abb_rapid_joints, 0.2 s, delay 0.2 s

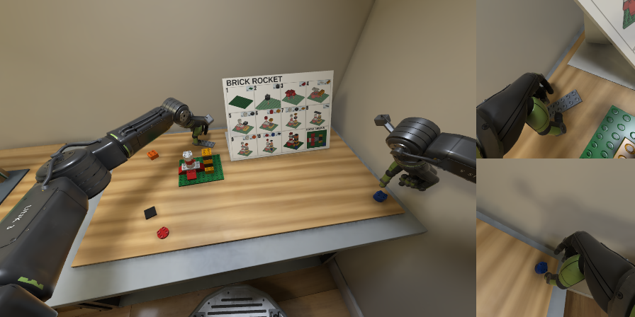R joints 88 78 -92 113 -124 106 -60, 400 -478 93, 1 1 -100, 3 -100 -1, 28, tips 15 17 124, 15 77 125, 6 43 74, -10 40 66, -21 39 60. L joints 76 21 -77 55 64 -54 18, 690 128 38, 0 0 -100, -95 30 0, 27, tips 16 -18 106, 16 -77 108, 7 -43 74, -9 -40 66, -21 -39 59. Torso joints 304. Base. Head -2 46. Camera 103 -4 524, 69 -2 -72, -3 -100 0
T_ROB_R: MoveAbsJ [87.8,77.8,-91.7,112.6,-123.5,105.7,-60.4], vmax, fine, tool0;
T_ROB_R: g_MoveTo 27.8;
T_ROB_R: Set_thumb [15.3,17.4,124.3];
T_ROB_R: Set_index [15.3,76.9,125.3];
T_ROB_R: Set_middle [6.4,43.5,74.2];
T_ROB_R: Set_ring [-9.9,40.3,66.4];
T_ROB_R: Set_little [-21.5,38.8,59.8];
T_ROB_L: MoveAbsJ [76.1,21.0,-76.6,54.6,63.9,-53.6,18.4], vmax, fine, tool0;
T_ROB_L: g_MoveTo 27.3;
T_ROB_L: Set_thumb [16.1,-17.7,106.3];
T_ROB_L: Set_index [16.0,-76.7,107.6];
T_ROB_L: Set_middle [6.5,-43.3,74.4];
T_ROB_L: Set_ring [-9.5,-39.9,65.7];
T_ROB_L: Set_little [-20.9,-39.5,59.3];
Set_torso [304.2];
Set_base [0.0,0.0,0.0];
Set_head [-1.9,45.9];

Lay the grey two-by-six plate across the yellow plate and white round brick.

T_ROB_R: MoveAbsJ [87.8,77.8,-91.7,112.6,-123.5,105.6,-60.4], vmax, fine, tool0;
T_ROB_R: g_MoveTo 27.9;
T_ROB_R: Set_thumb [15.4,16.9,124.6];
T_ROB_R: Set_index [14.9,76.9,125.2];
T_ROB_R: Set_middle [6.4,43.5,74.1];
T_ROB_R: Set_ring [-9.9,40.2,65.8];
T_ROB_R: Set_little [-21.4,38.7,59.7];
T_ROB_L: MoveAbsJ [75.3,20.9,-76.7,54.4,63.2,-52.5,18.4], vmax, fine, tool0;
T_ROB_L: g_MoveTo 27.1;
T_ROB_L: Set_thumb [15.4,-17.8,106.0];
T_ROB_L: Set_index [16.0,-77.1,107.3];
T_ROB_L: Set_middle [6.6,-43.3,74.5];
T_ROB_L: Set_ring [-9.6,-39.9,65.0];
T_ROB_L: Set_little [-20.7,-39.5,59.3];
